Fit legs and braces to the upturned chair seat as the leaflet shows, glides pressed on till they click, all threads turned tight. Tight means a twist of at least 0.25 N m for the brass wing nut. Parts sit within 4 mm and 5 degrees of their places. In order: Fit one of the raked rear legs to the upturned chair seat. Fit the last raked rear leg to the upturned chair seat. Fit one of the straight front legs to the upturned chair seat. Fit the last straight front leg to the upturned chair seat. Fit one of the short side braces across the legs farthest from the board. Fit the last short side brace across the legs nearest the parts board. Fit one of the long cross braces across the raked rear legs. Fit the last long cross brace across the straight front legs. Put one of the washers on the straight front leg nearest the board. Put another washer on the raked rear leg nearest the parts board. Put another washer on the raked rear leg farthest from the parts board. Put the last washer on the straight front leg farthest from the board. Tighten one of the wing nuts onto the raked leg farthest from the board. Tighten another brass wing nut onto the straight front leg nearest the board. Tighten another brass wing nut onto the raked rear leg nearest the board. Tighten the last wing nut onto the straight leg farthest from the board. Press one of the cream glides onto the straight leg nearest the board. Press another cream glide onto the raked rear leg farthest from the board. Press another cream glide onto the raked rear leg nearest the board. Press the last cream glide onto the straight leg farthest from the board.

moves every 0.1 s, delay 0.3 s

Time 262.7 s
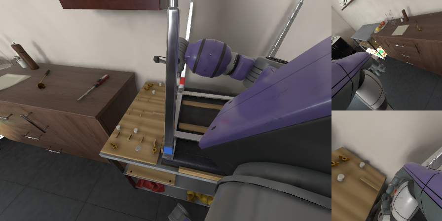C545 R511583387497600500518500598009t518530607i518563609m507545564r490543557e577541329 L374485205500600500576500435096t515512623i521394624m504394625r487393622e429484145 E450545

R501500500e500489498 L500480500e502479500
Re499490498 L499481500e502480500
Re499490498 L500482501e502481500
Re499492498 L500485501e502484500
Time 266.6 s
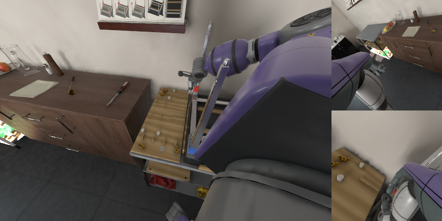C545 R539601395496600501520500598009t518530607i518563608m507545564r490543557e583515324 L370485208500600500576500435096t515512623i521394624m504394625r487393622e428482148 E450545

R510500502 B506508501
R509500502 B505507501
R508500501 B504505501
R506500501 B503504500
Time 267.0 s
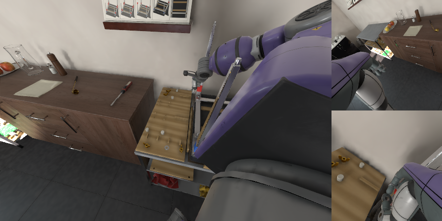C545 R545601396497600501520500598009t518530607i518563608m507545564r490543557e584512323 L370485208500600500576500435096t515512623i521394624m504394625r487393622e428482148 E450545

R504500501500501500500 B502503500
B502502500
R501500500
hold
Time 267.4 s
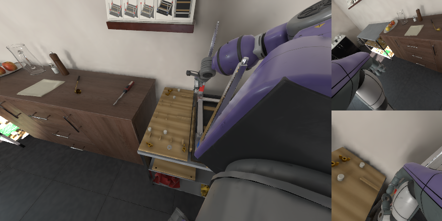C545 R548601396497600501520500598009t518530607i518563608m507545564r490543557e584510323 L370485208500600500576500435096t515512623i521394624m504394625r487393622e428482148 E450545

hold
hold
hold
hold
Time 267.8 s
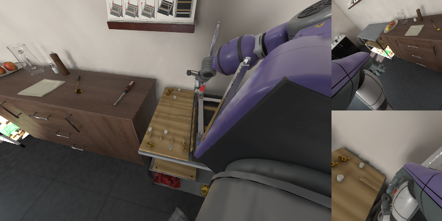C545 R549601397497600501521500598009t518530607i518563608m507545564r490543557e584510323 L370485208500600500576500435096t515512623i521394624m504394625r487393622e428482148 E450545

R500495500
R501488499
R503479497
R507473493
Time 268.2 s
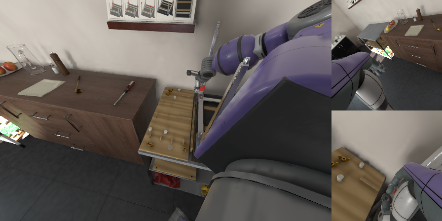C545 R549601396497600500521500598009t518530607i518563608m507545564r490543557e584510323 L370485208500600500576500435096t515512623i521394624m504394625r487393622e428482148 E450545

R513471487501500500500
R519474482502500501500
R528479477503501502500
R535485472505504503500
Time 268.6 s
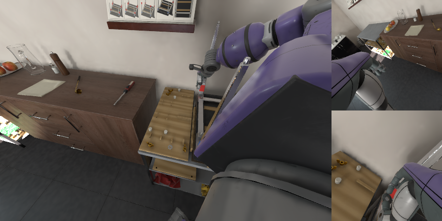C545 R551592394497600501521500598009t518530607i518563608m507545564r490543557e584503320 L370485208500600500576500435096t515512623i521394624m504394625r487393622e428482148 E450545

R544492467507510504500
R550499465509515504500
R554506467509520503500
R555512469509524502500
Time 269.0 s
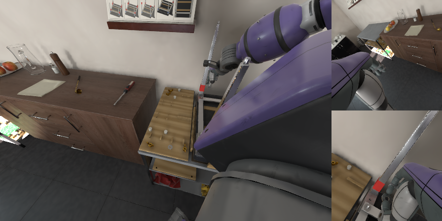C545 R563583384494599508525494597009t518530607i518563608m507545564r490543557e588491308 L370485208500600500576500435096t515512623i521394624m504394625r487393622e428482148 E450545

R554516473509527502500
R553517477508528501500
R549517481505528499500
R548517485503528498500
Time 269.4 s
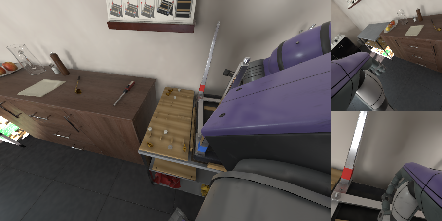C545 R586586371494597524553483583009t518530606i518563608m507545564r490543557e601494290 L370485208500600500576500435096t515512623i521394624m504394625r487393622e428482148 E450545

R547517489501528499500
R546517492500528500500
R546517494498528500500
R544515497496527501500
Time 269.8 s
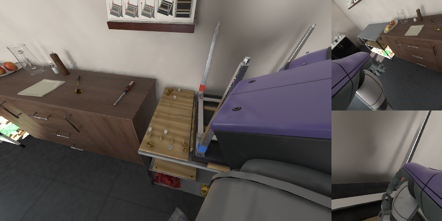C545 R607593364505595532581478554009t518530606i518563608m507545564r490543557e606501285 L370485208500600500576500435096t515512623i521394624m504394625r487393622e428482148 E450545

R544514499494526503500
R545512501492525505500
R545510504491521508500
R542507507491517509500
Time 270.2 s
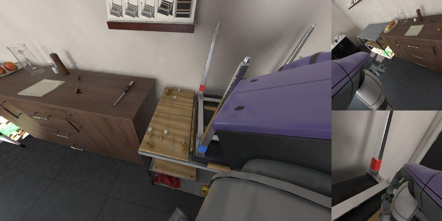C545 R626600361515596524596480518009t518530606i518563608m507545564r490543557e606507291 L370485208500600500576500435096t515512623i521394624m504394625r487393622e428482148 E450545

R538503509492511510500
R531500509494505509500
R522500507496501506500
R512501505
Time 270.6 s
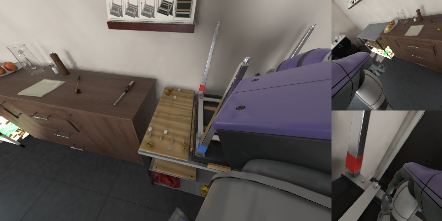C545 R644605362508599508599493491009t518530606i518563608m507545564r490543557e604513300 L370485208500600500576500435096t515512623i521394624m504394625r487393622e428482148 E450545

R505501502
hold
hold
hold
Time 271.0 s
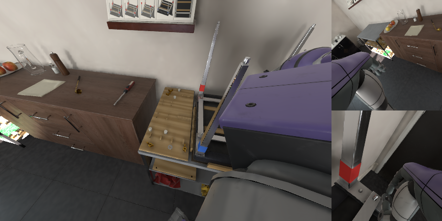C545 R652605364500600503599500489009t518530606i518563608m507545564r490543557e602519304 L370485208500600500576500435096t515512623i521394624m504394625r487393622e428482148 E450545

R502502504500501500500
R503504508
R503506510
R503506509
R502505506
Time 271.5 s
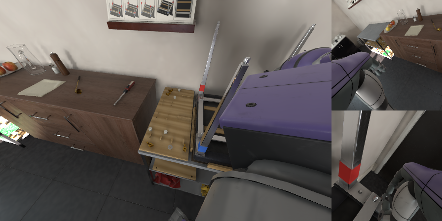C545 R653605365501600503599500489009t518530606i518563609m507545564r490543557e602520305 L370485208500600500576500435096t515512623i521394624m504394625r487393622e428482148 E450545

R501504502
hold
R500501500
hold
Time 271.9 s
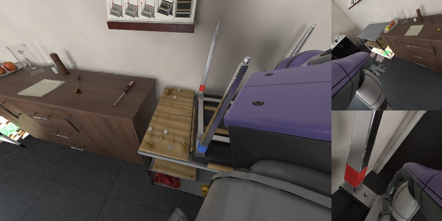C545 R654607368500600503599500489009t518530606i518563609m507545564r490543557e600524309 L370485208500600500576500435096t515512623i521394624m504394625r487393622e428482148 E450545

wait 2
R500501500
R501502500
R501503500
hold
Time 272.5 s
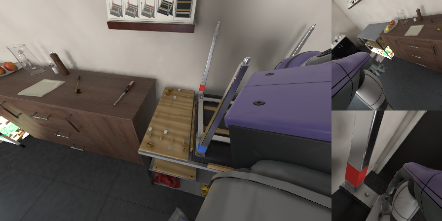C545 R654608368500600503599500489009t518530606i518563609m507545564r490543557e599524309 L370485208500600500576500435096t515512623i521394624m504394625r487393622e428482148 E450545

R499502500
R500501500
R500501500
hold
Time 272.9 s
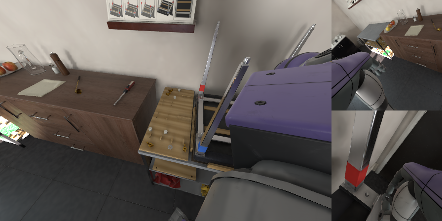C545 R654609368501600503599500488009t518530606i518563609m507545564r490543557e599525310 L370485208500600500576500435096t515512623i521394624m504394625r487393622e428482148 E450545

R500502500
hold
R500500500
Rt499502499i501493497
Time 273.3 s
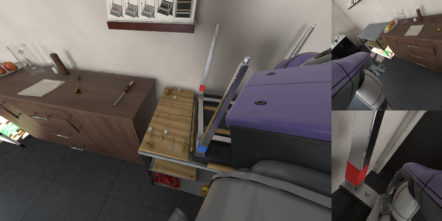C545 R654609368501600503599500489009t518530606i518563608m507545564r490543557e599525310 L370485208500600500576500435096t515512623i521394624m504394625r487393622e428482148 E450545

hold
hold
hold
hold
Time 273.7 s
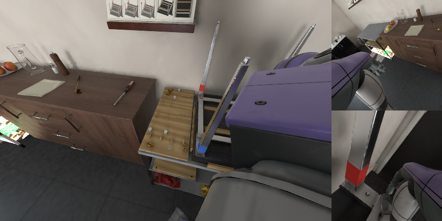C545 R654609368500600503599500489008t518530607i518562608m507545564r490543557e599525310 L370485208500600500576500435096t515512623i521394624m504394625r487393622e428482148 E450545

hold
R501500500
R501500500500499500500
R501500500
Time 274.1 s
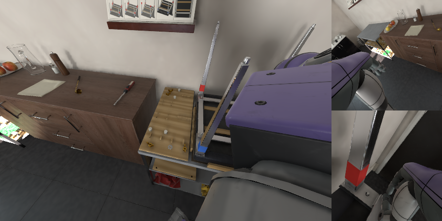C545 R654609368500600503599500489008t518530607i518562608m507545564r490543557e599525310 L370485208500600500576500435096t515512623i521394624m504394625r487393622e428482148 E450545

hold
hold
R500501501
hold
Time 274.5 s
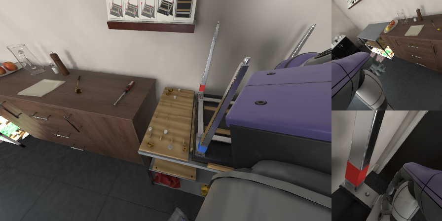C545 R654609368500600503599500489008t518530607i518562608m507545564r490543557e599525310 L370485208500600500576500435096t515512623i521394624m504394625r487393622e428482148 E450545

R500500500
hold
hold
hold
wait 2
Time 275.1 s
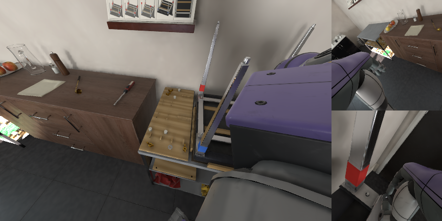C545 R654609368500600503599500489008t518530607i518562608m507545564r490543557e599525310 L370485208500600500576500435096t515512623i521394624m504394625r487393622e428482148 E450545

hold
R500499501
R500497501
R500497500
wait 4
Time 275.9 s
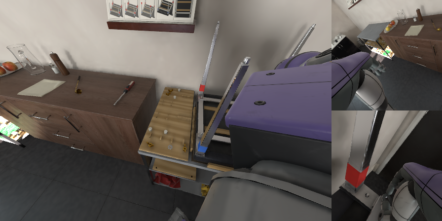C545 R654608369500600503599500489008t518530607i518562608m507545564r490543557e599525310 L370485208500600500576500435096t515512623i521394624m504394625r487393622e428482148 E450545

hold
R499501500
R499502500
R500502500
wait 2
R500501499
hold
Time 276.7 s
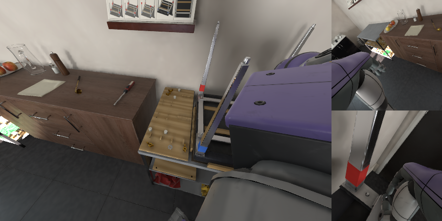C545 R654609368500600503599500489008t518530607i518562608m507545564r490543557e599525310 L370485208500600500576500435096t515512623i521394624m504394625r487393622e428482148 E450545

R501502500
hold
R500500500
hold
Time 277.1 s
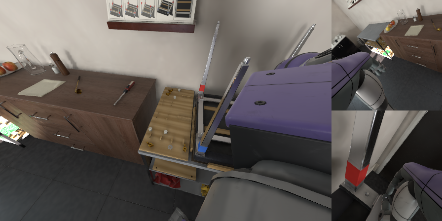C545 R654609368500600503599500489008t518530607i518562608m507545564r490543557e599525310 L370485208500600500576500435096t515512623i521394624m504394625r487393622e428482148 E450545

hold
hold
hold
hold
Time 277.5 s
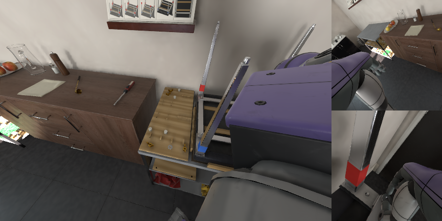C545 R654609368500600503599500489008t518530607i518562608m507545564r490543557e599525310 L370485208500600500576500435096t515512623i521394624m504394625r487393622e428482148 E450545

hold
R500501500
hold
R500503500
R500506500
R501506500
R501505500
R500504500
R500505500
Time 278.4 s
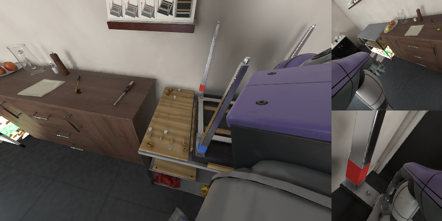C545 R654611368500600503599500489008t518530607i518562608m507545564r490543557e599525310 L370485208500600500576500435096t515512623i521394624m504394625r487393622e428482148 E450545

R500505500
R500503500
R500502500t498504498
hold
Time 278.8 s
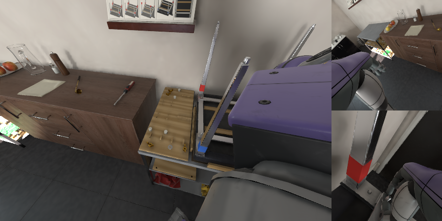C545 R654613368500600503599500489008t518530607i518562608m507545564r490543557e598527311 L370485208500600500576500435096t515512623i521394624m504394625r487393622e428482148 E450545

R500500500
hold
hold
hold
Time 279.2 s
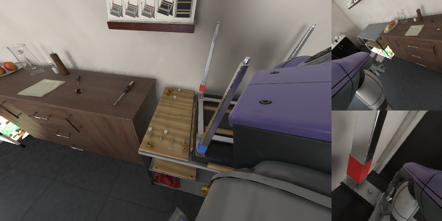C545 R654613369501600503599500489008t517530607i518562608m507545564r490543557e598527312 L370485208500600500576500435096t515512623i521394624m504394625r487393622e428482148 E450545

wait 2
Rt500503498i501495498
Rt500501499i500498499
Rt500499500i500501500
hold
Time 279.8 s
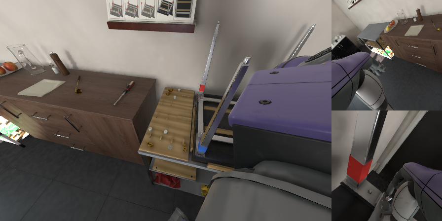C545 R654613368501600503599500489008t517530607i518562608m507545564r490543557e598527312 L370485208500600500576500435096t515512623i521394624m504394625r487393622e428482148 E450545

Rt500497500i500502500
Rt500497501i500503500
Rt499495500i499507500m500500501r500500501
Rt499494500i499507500m500499505r500498504
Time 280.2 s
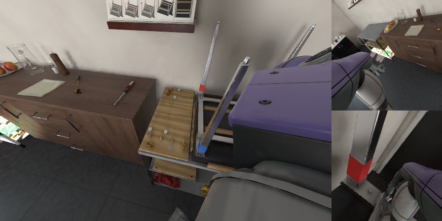C545 R654613368500600503599500489009t517529607i518562608m507545564r490543557e598527312 L370485208500600500576500435096t515512623i521394624m504394625r487393622e428482148 E450545

Rt499494499m500500506r500498506
Rt501499499m500500506r500499505
Ri500500499m500500505r500500504
Rr500500503
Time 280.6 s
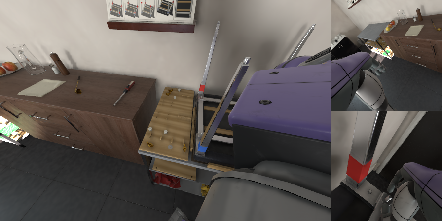C545 R654613368500600503599500489018t516524607i517569608m507544566r490542559e598527312 L370485208500600500576500435096t515512623i521394624m504394625r487393622e428482148 E450545

R500499499t500501500
R496489498500498500500
R491478497500495501500
R476477494499487501500
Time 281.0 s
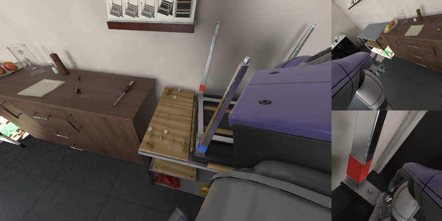C545 R654613368500600503599500489020t517522606i517570607m507544573r490541565e598527312 L370485208500600500576500435096t515512623i521394624m504394625r487393622e428482148 E450545

R460482491498479502500
R450488492497473503500
R448492493496471504500
R448494494496471504500
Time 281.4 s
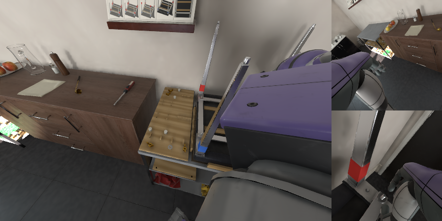C545 R649606367500600503600500498019t517523606i517570607m507544574r490541566e602519305 L370485208500600500576500435096t515512623i521394624m504394625r487393622e428482148 E450545

R449495494495470503500e504486483
R450496495494471503500e502490487
R451496496494471502500
R451497496494471501500
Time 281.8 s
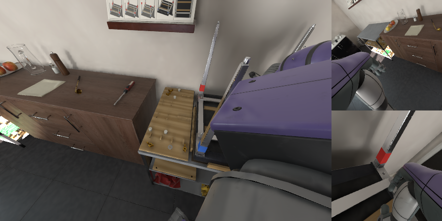C545 R628602364496600497593505537019t517523606i517570607m507544574r490541566e604507295 L370485208500600500576500435096t515512623i521394624m504394625r487393622e428482148 E450545

R450497496495471501500
R452497497495472501500
R452496497495471500500
R452496497495471499500e498497504
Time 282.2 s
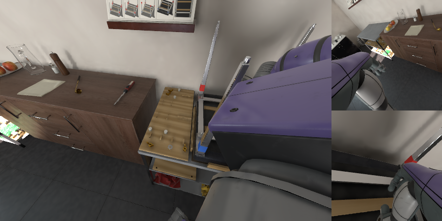C545 R607600362498599487569511572019t517523606i517570607m507544574r490541566e604503292 L370485208500600500576500435096t515512623i521394624m504394625r487393622e428482148 E450545

R452497496496471499500
R452497496497471499500
R452497495497471499500
R454497495498472499500
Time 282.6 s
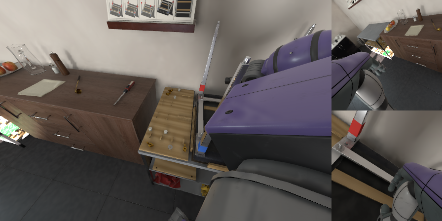C545 R588598360506598481534516593019t517523606i517570607m507544574r490541566e603501293 L370485208500600500576500435096t515512623i521394624m504394625r487393622e428482148 E450545

R453497494499471499500
R453497493499470499500
R454497493500471500500e496505511
R456497492500471501500e496506511
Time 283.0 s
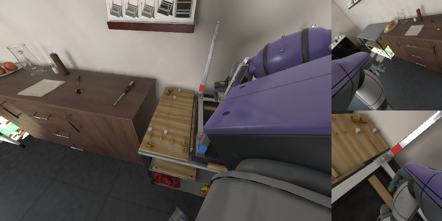C545 R568597359516597482494519598019t517523606i517570607m507544574r490541566e601500297 L370485208500600500576500435096t515512623i521394624m504394625r487393622e428482148 E450545

R457497491500471501500e495506512
R458497490500470502500
R459498489500471503500
R461498487500471504500
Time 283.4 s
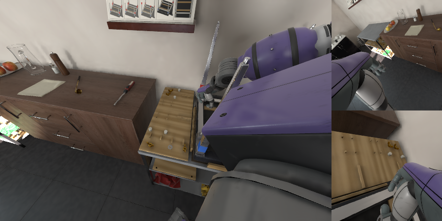C545 R549596356523597490454520586019t517523606i517570607m507544574r490541566e599502301 L370485208500600500576500435096t515512623i521394624m504394625r487393622e428482148 E450545

R462499486499470504500
R465500485499471505500
R466501483498471506500e496515512
R469502481497471506500
